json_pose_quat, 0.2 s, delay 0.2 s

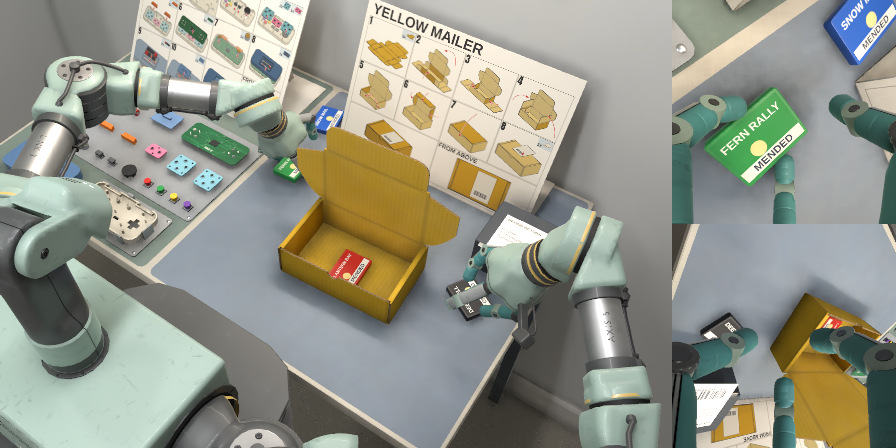R 470 -264 149, -3 50 -87, -6 87 50, 47, tips 0 -32 147, 27 16 147, -27 16 147. L 649 195 30, 45 -1 -89, 89 -3 45, 66, tips 0 48 146, 37 -20 147, -30 -16 148. Base. Camera -108 -425 1015, 52 36 -78, 57 -82 0
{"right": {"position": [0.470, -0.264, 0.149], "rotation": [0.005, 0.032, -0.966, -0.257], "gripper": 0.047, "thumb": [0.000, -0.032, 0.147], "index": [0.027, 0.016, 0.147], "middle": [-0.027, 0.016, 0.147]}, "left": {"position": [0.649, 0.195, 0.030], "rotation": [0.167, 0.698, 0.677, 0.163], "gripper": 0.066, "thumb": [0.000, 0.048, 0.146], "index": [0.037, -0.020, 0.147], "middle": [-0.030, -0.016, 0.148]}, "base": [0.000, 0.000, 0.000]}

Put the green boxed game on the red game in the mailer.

{"right": {"index": [0.027, 0.016, 0.146], "middle": [-0.027, 0.016, 0.146]}, "left": {"position": [0.608, 0.208, 0.102], "rotation": [0.167, 0.695, 0.680, 0.164], "gripper": 0.051, "thumb": [0.000, 0.047, 0.146], "index": [0.033, -0.019, 0.147], "middle": [-0.026, -0.016, 0.147]}}
